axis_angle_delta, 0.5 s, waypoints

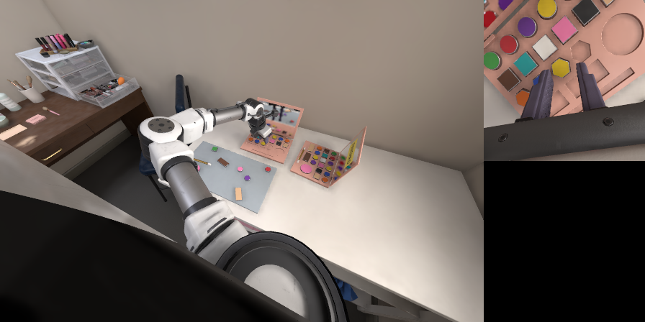R 820 184 58, 33 -18 -93, -47 -88 0, 29. Base. Camera 239 32 623, 56 27 -78, 43 -90 0

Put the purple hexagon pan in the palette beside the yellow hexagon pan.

position: -18.5 -0.9 0.2; rotation: -0.03 -0.03 1.00 18.7; gripper: 3.5
base: 0.0 0.0 0.0
